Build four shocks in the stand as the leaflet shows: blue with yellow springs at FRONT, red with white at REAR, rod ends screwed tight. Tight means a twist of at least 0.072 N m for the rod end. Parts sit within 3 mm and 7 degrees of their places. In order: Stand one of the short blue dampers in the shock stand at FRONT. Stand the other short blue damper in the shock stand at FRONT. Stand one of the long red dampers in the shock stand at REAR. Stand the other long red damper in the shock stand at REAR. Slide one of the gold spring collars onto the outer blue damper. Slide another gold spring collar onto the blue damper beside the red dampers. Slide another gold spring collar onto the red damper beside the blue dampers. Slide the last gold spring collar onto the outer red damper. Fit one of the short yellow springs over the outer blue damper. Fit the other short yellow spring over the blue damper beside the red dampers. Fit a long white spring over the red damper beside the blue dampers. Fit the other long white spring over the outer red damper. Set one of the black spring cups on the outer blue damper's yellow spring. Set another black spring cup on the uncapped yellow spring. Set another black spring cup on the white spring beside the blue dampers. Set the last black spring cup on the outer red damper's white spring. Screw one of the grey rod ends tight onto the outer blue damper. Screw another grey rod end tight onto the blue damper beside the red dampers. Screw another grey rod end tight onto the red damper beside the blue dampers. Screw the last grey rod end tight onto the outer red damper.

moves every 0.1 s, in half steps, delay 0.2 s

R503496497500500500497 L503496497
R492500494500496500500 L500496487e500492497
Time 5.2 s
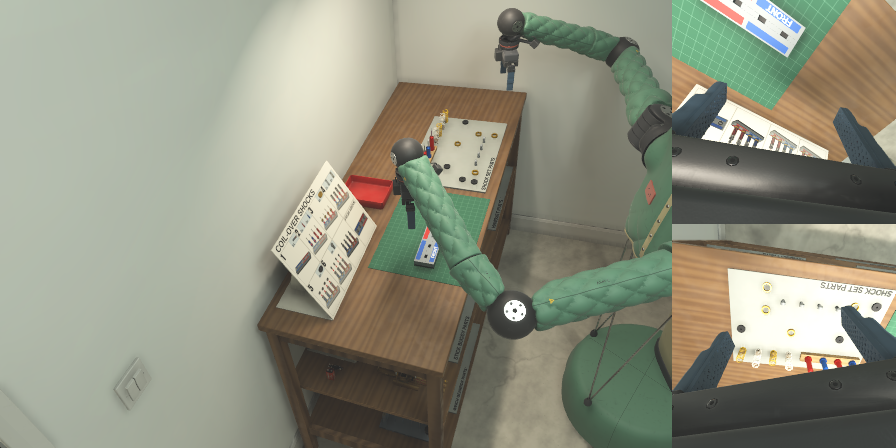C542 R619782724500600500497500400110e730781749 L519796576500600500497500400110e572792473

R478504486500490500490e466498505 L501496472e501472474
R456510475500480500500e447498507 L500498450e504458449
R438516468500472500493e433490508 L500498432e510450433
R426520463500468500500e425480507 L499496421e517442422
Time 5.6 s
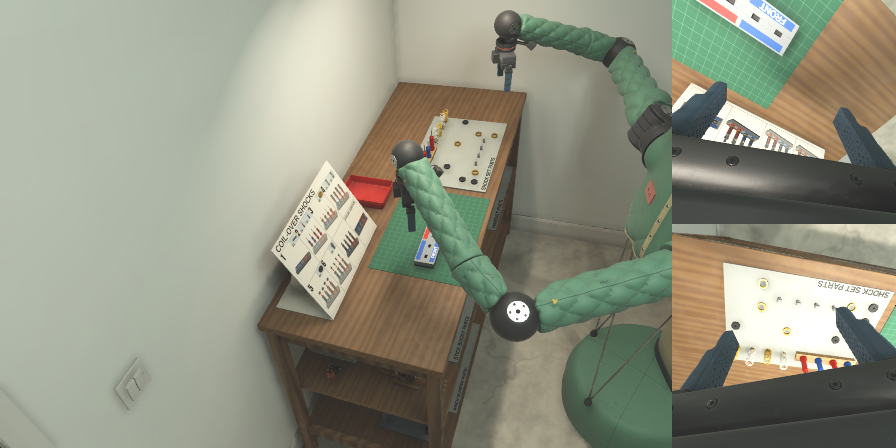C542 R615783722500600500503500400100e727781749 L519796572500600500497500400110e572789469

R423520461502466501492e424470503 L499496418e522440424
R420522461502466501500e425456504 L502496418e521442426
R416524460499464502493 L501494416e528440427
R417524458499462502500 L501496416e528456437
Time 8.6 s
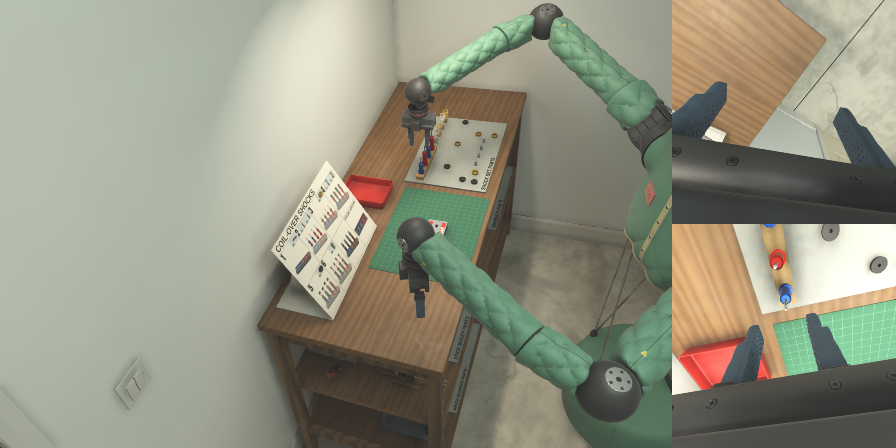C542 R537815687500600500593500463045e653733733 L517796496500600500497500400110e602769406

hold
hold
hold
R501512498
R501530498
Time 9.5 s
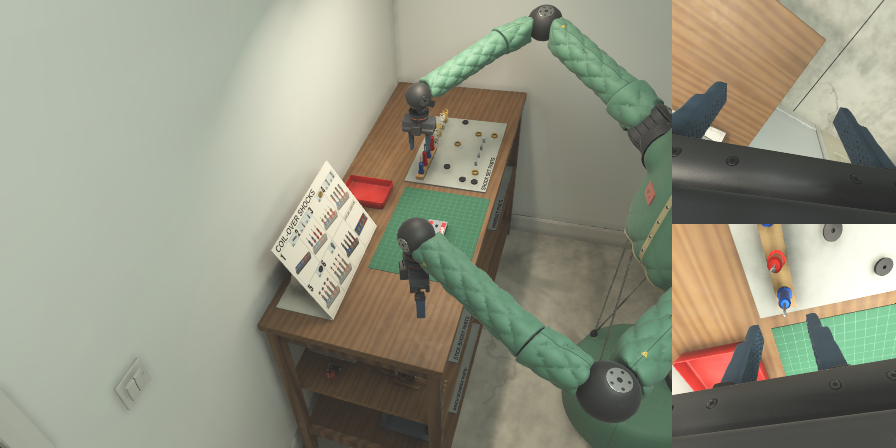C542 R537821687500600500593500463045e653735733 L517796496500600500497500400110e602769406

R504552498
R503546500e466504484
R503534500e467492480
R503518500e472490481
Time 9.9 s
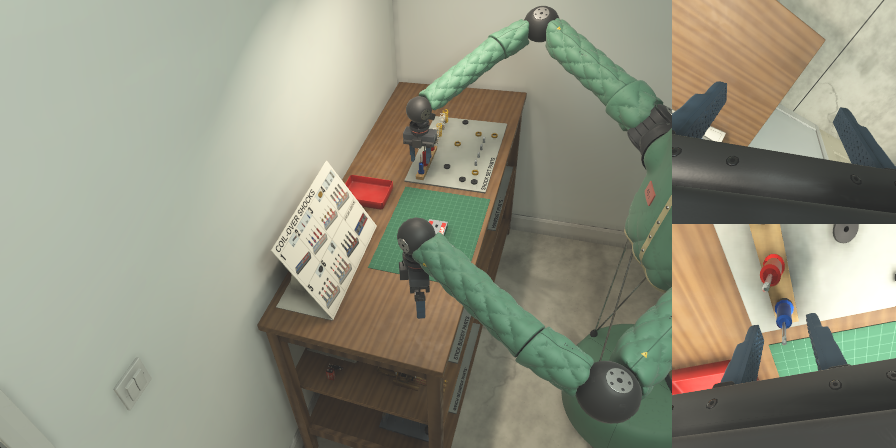C542 R538834687500600500593500463045e649735731 L517796496500600500497500400110e602769406

hold
R503498497
hold
R501496498500500500460
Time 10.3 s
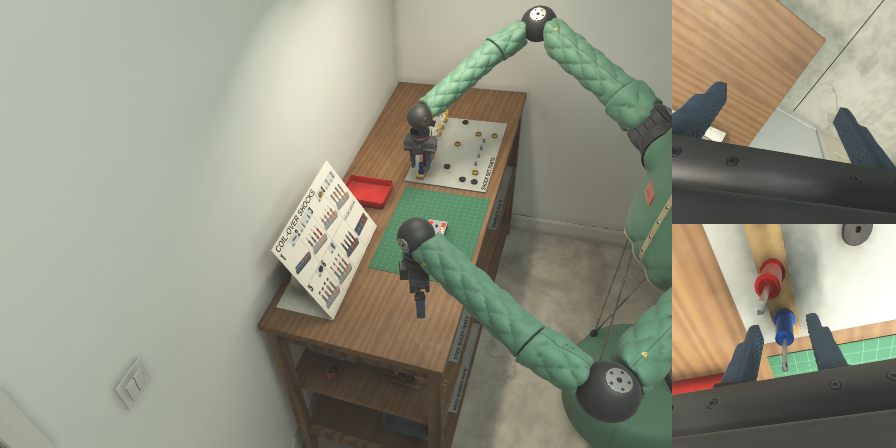C542 R538840687500600500593500463045e647733729 L517796496500600500497500400110e602769406

R501496498500500500460
R503496500500500500460
R503496500500500500466
hold
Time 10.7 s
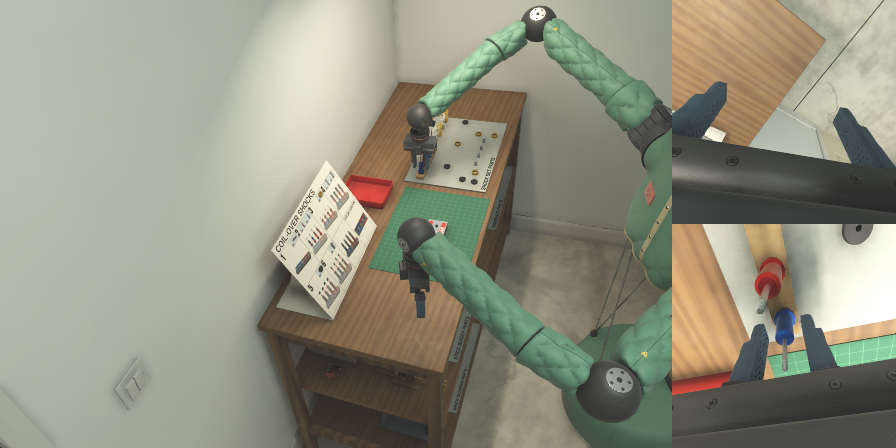C542 R538840687500600500593500463023e647733729 L517796496500600500497500400110e602769406

R503496497
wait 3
R501476498
R501456496
R503440479
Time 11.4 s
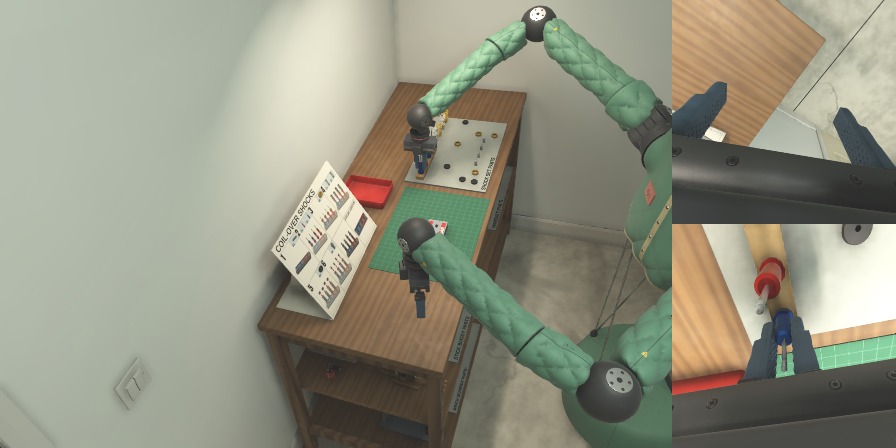C542 R538840687500600500593500463015e647733729 L517796496500600500497500400110e602769406

R501436459
R498448438
R495466422
R495482414
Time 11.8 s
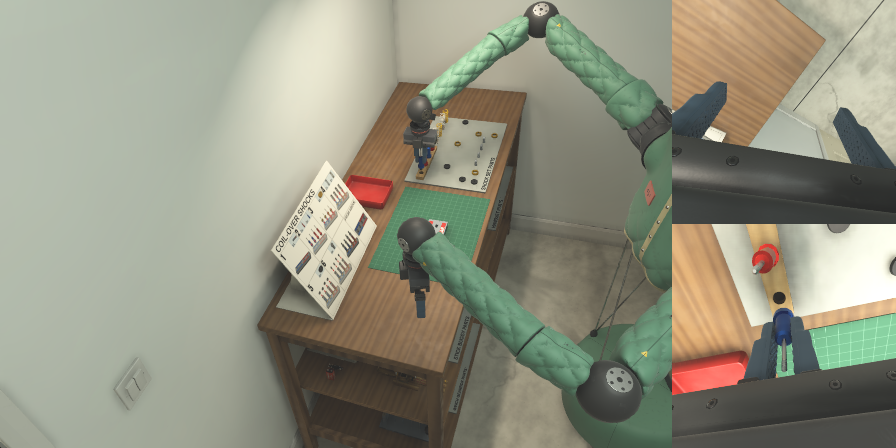C542 R538829682500600500593500463015e648728728 L517796496500600500497500400110e602769406

R495490414
R495494404
R495496398
R494496393
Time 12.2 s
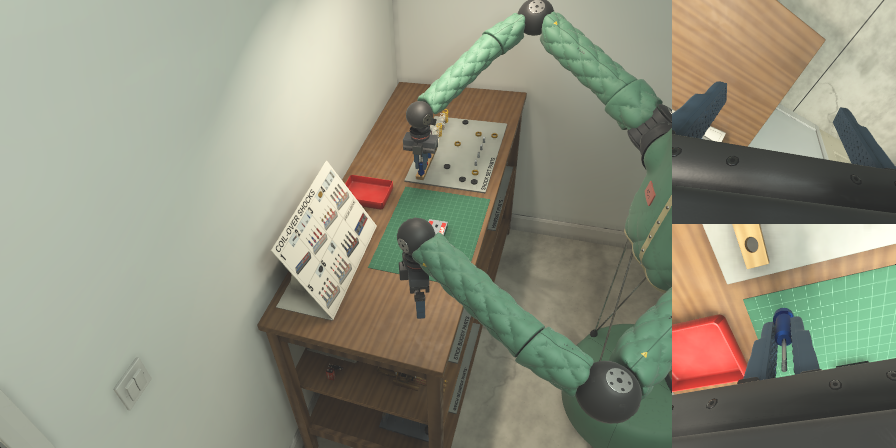C542 R536825665500600500593500463015e640722721 L517796496500600500497500400110e602769406

R494496393
R496498388
R494498390500498500500
R493498394
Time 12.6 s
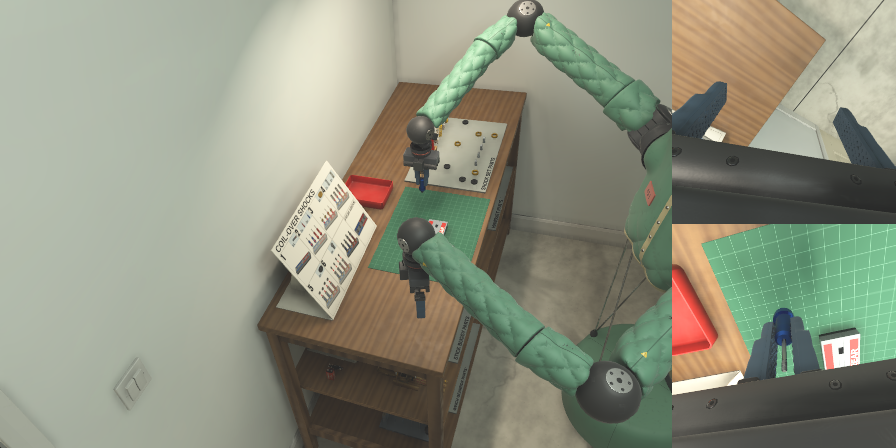C542 R534825642500600500593500463015e629717710 L517796496500600500497500400110e602769406

R494496390e432502429
R495496395
R495498395e437524441
R495498404e441558465
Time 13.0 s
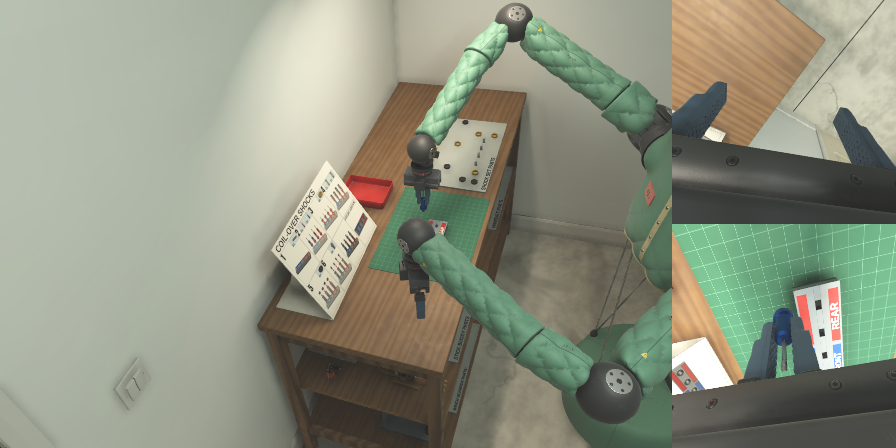C542 R533825617500600501593500464015e616713695 L517796496500600500497500400110e602769406

R496500415e442588485
R497500429e447596491
R500500457e464570493
R502498486
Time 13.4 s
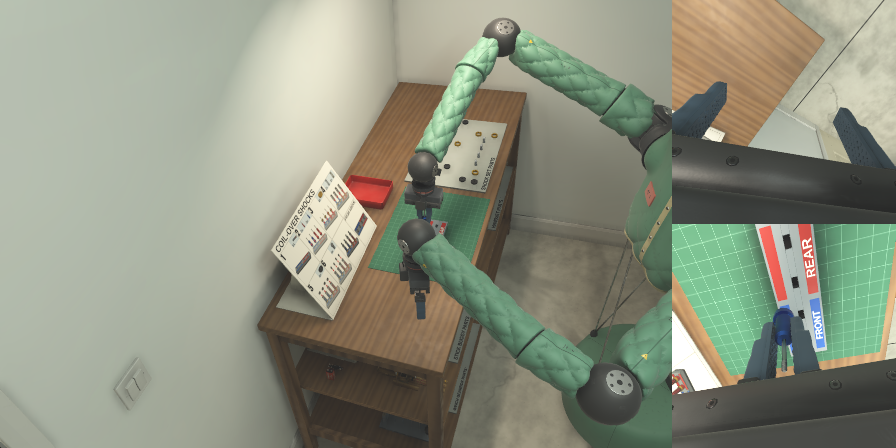C542 R531825595500600501593500464015e605722687 L517796495500600500497500400110e602769406

hold
hold
hold
hold
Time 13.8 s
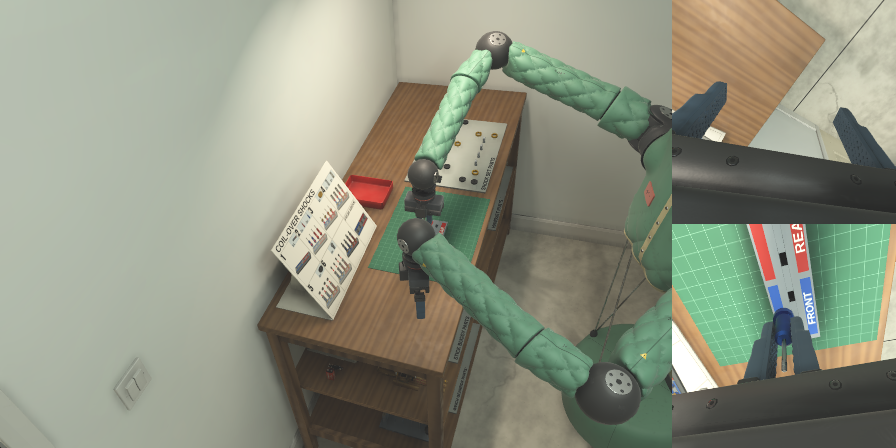C542 R531825590500600500593500464015e602729687 L517796496500600500497500400110e602769406

hold
R502498504
R502500507
hold
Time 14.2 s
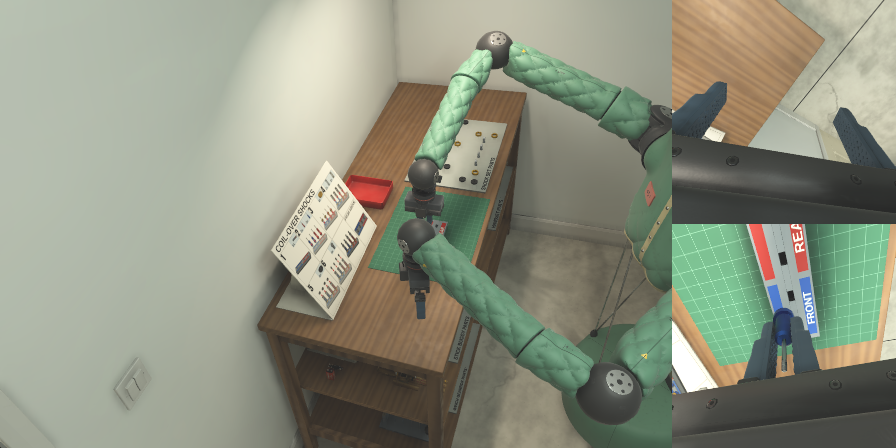C542 R531825590500600500593500464015e602729687 L517796496500600500497500400110e602769406

hold
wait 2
R503496503
R505496504 B501502500
R505496507 B501503500
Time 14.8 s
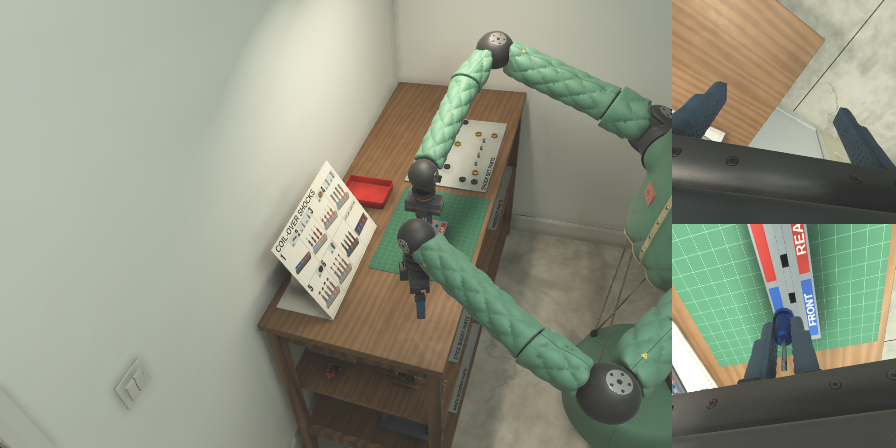C542 R531826590500600500593500464015e602730687 L517796496500600500497500400110e602769406

R505498507 B502503500
R507498511 B502504500
R507498514 B502505500
R510496513 B503506500
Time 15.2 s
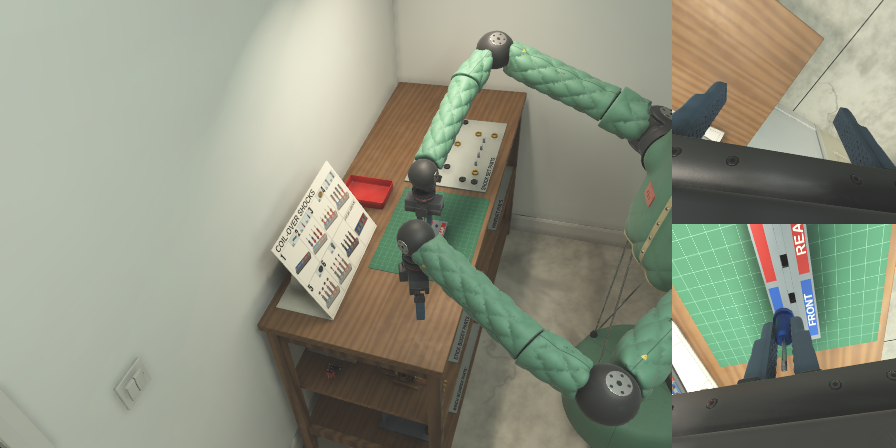C542 R531826590500600500593500464015e602729687 L516796495500600500497500400110e601769405

R511496515 B504507500
R510498516 B504508500
R511498518 B504509500
R513496519 B505509500
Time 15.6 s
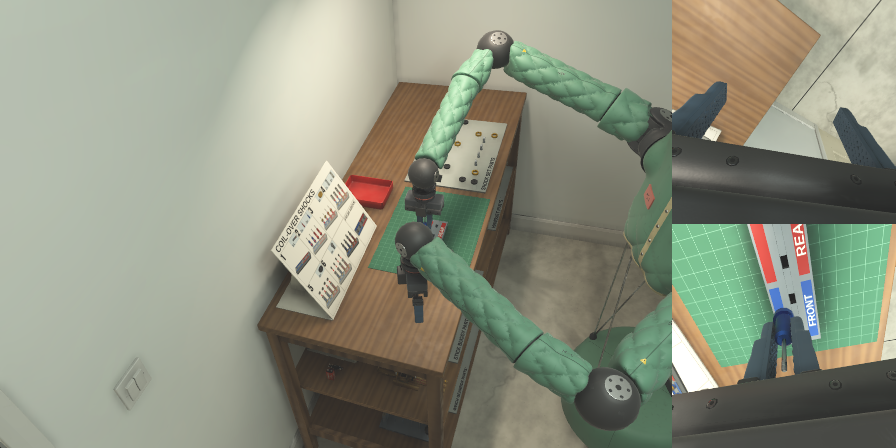C542 R531826591500600500593500464015e603729687 L515796492500600500497500400110e600769403

R513496522 B505510500
R513498522 B505511500
R515498523 B506511500
R515496526 B506512500
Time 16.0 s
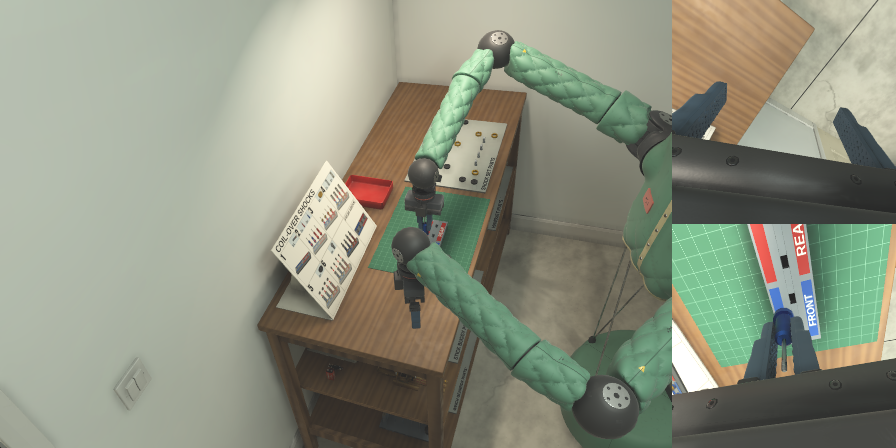C542 R531825591500600500593500464015e603729687 L513796489500600500497500400110e598769399

R515496526 B506513500
R516496527e507520519 B506513500
R518498528e509518521 B507514500
R518498528 B507514500
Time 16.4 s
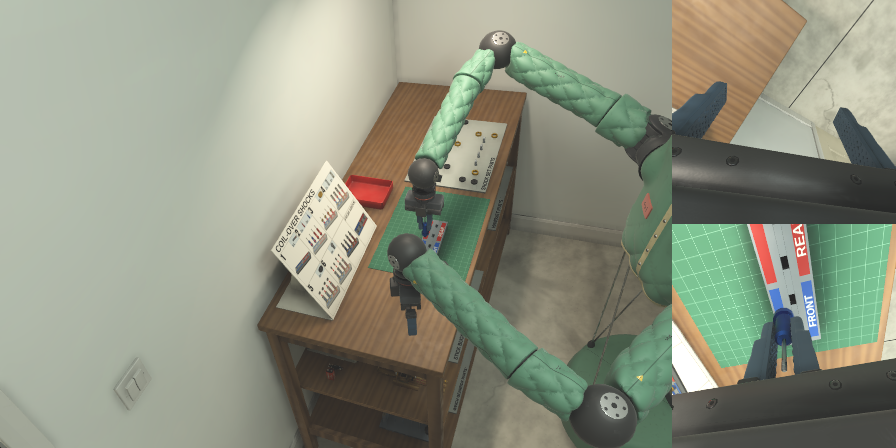C542 R531826591500600500593500464015e604729686 L510796483500600500497500400110e595769393

R515496529 B507514500
R518498528 B507515500
R519498530 B507515500
R519498530 B508515500
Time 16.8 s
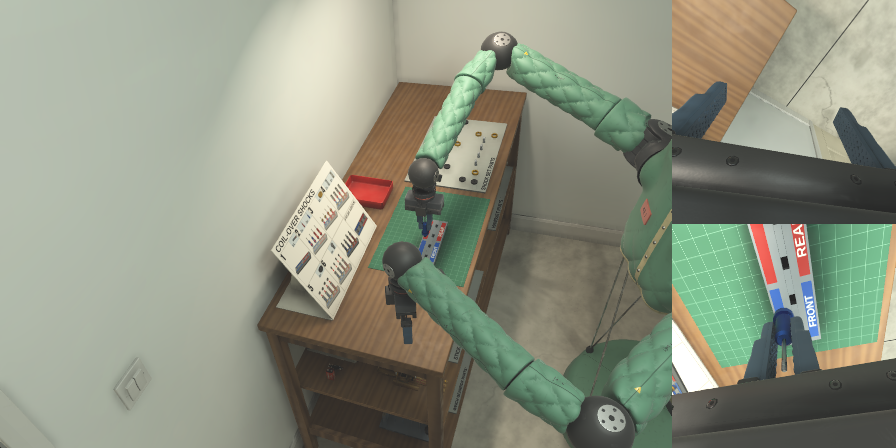C542 R531826591500600500593500464015e606730686 L507796477500600500497500400110e592769387

R518496531 B508515500
R517496533 B508515500
R518496528 L503498500 B507515500
R519498530e514518520 B507516500
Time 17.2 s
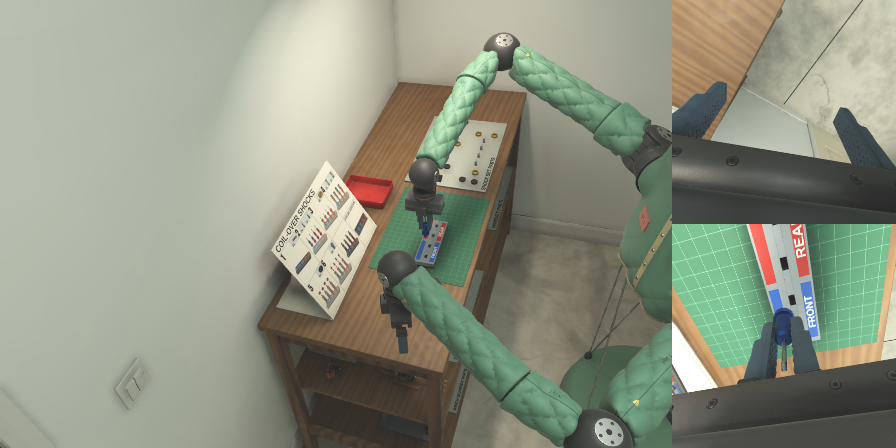C542 R531826591500600500593500464015e607731685 L504796471500600500497500400110e588769381

R519498530 B507515499
R518498528 B507514500
R518496531 B508515500
R517498530 B507515500
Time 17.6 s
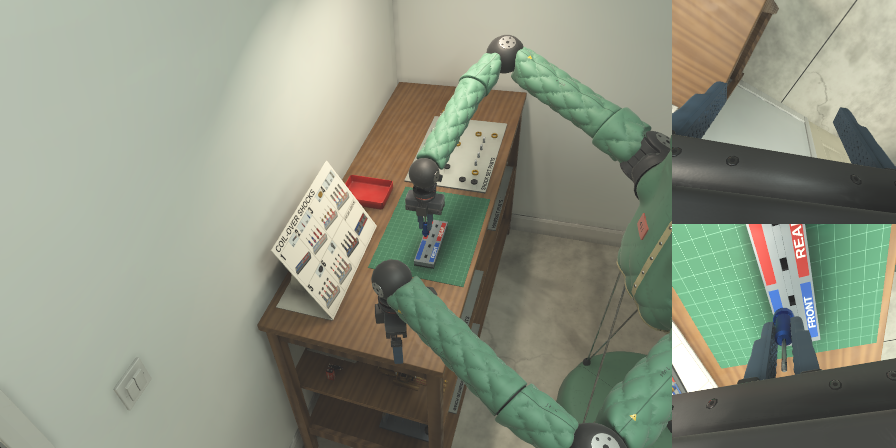C542 R531826591500600500593500464015e610733684 L500796464500600500497500400110e585769374

R515496526 B507514500
R518496526 B507513500
R516496527 B507513500
R516498524 B506513500
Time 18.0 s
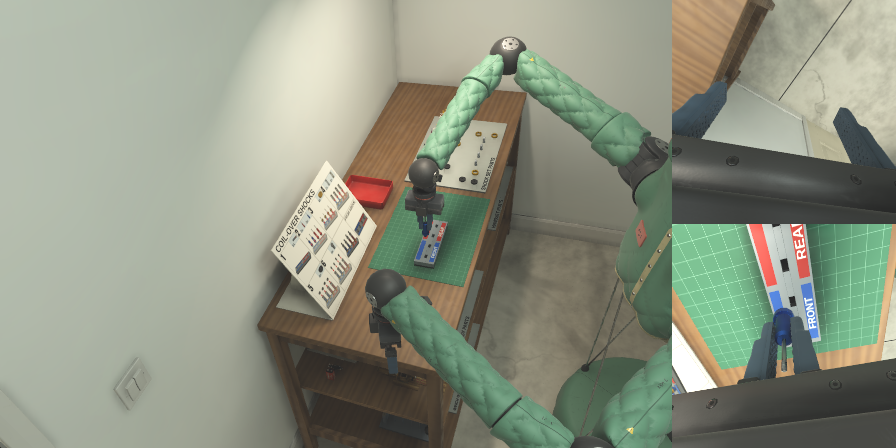C542 R531826591500600500593500464015e612734682 L496796458500600500497500400110e581769368

R516498524 B506513500
R515496523 B506511500
R513496522e507518511 B505511500
R513498519e507516511 B505510500
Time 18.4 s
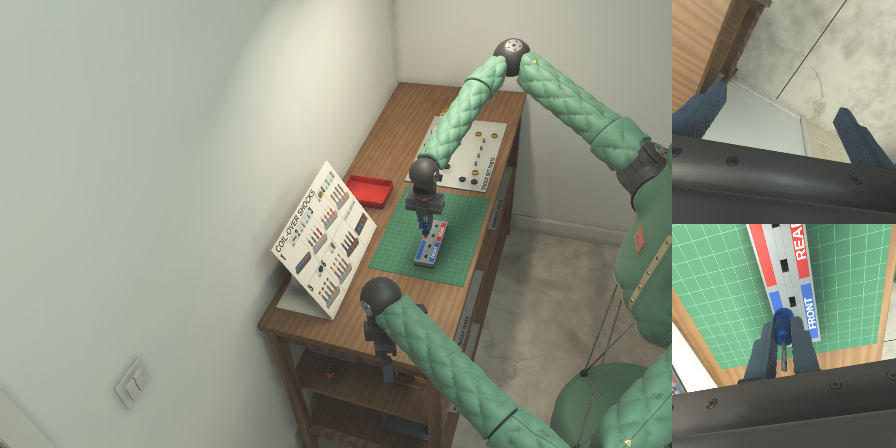C542 R531826591500600500593500464015e614735681 L494796453500600500497500400110e578769362

R513496516 B505509499
R511496518 B504509500
R510498516 B504508500
R510496513 B504507500
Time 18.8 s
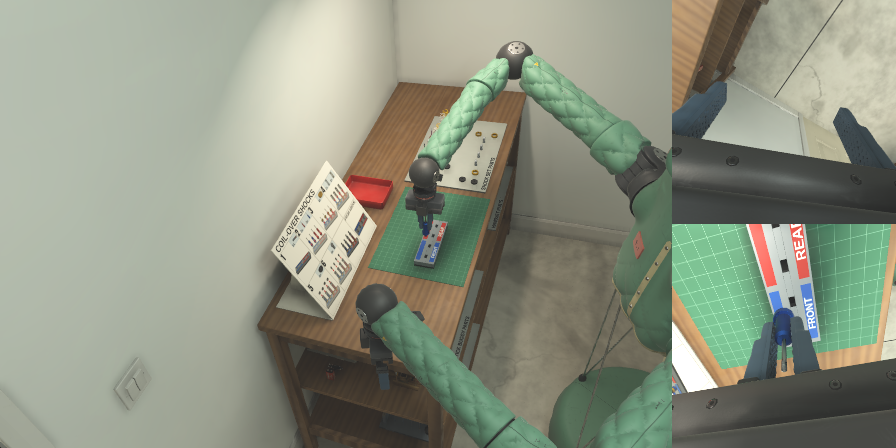C542 R531826591500600500593500464015e617737680 L491796448500600500497500400110e576769358

R507496511 B503506500
R508496509 B503506500
R509496508 B502505500
R506498505 B501504500
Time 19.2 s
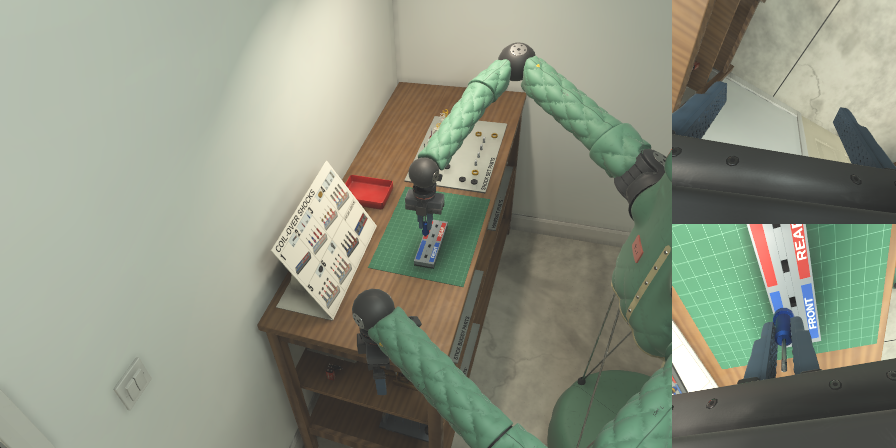C542 R531826592500600500593500464015e618738679 L489796445500600500497500400110e574769355

R506498505 B501503500
hold
hold
hold
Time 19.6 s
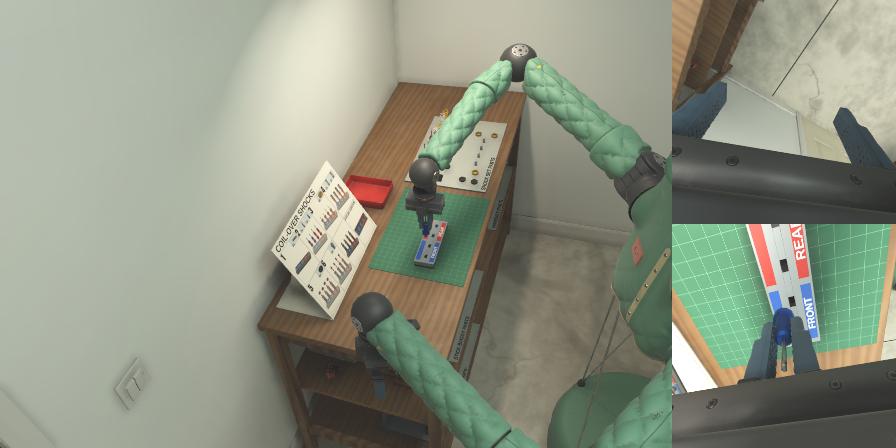C542 R531826591500600500593500464015e619738678 L489796443500600500497500400110e573769353

R500500487e474482481
R498502472e462458465
R495502459e455450457
R498504453e451450450
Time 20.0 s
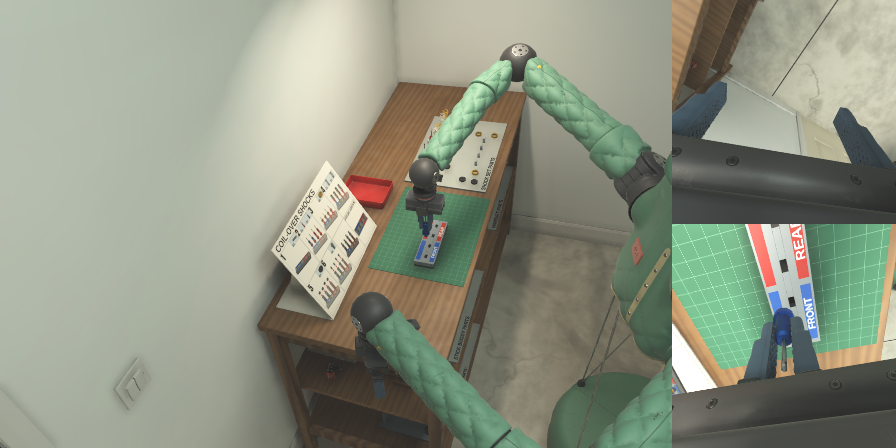C542 R531826591500600500593500464015e618737677 L489796443500600500497500400110e573769353

R497508458e452454451
R497512463e454460453
R500516476e462480465
R500516487500498500500e470502480
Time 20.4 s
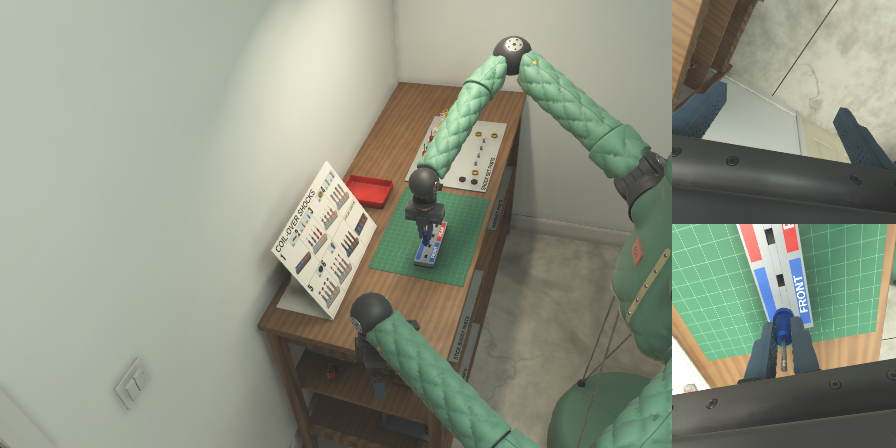C542 R530828582500600500593500464015e610726668 L488796443500600500497500400110e573769353

R502510494e478506486
hold
hold
hold
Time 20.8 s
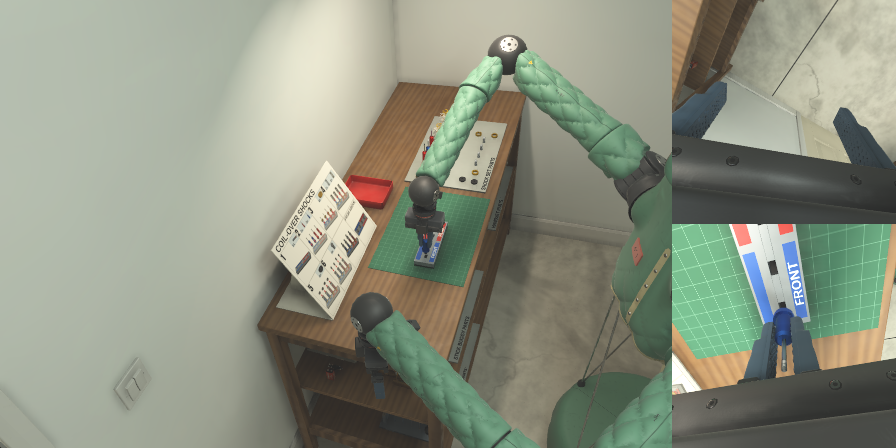C542 R530832578500600500594500465015e606723664 L488796443500600500497500400110e573769353

hold
R501496498
R503496497
R503496497
hold
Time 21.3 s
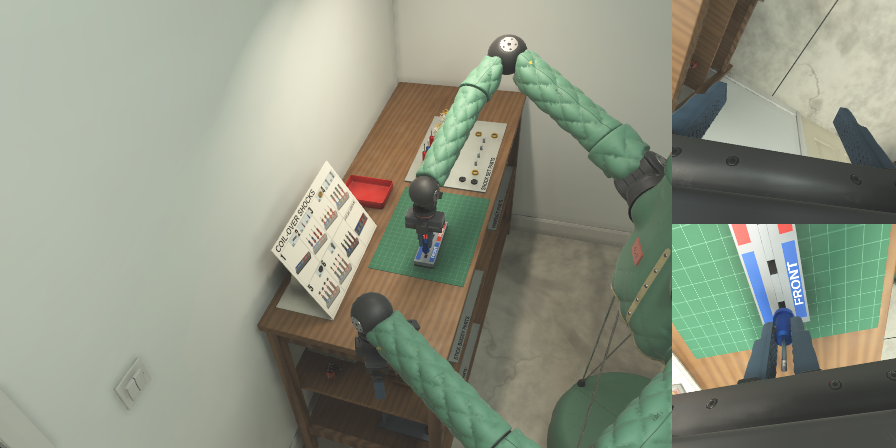C542 R530832578500600500594500465015e606722664 L488796443500600500497500400110e573769353

hold
R502504501
R502512504
R502514504
R500514503
